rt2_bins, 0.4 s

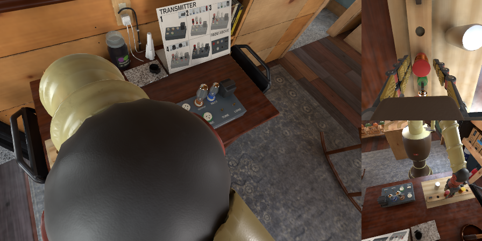R 704 350 80, 0 -1 -100, -96 -30 1, 56. Camera 381 184 707, 42 -17 -89, -19 -98 10

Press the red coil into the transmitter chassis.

0 128 128 128 128 129 128 225
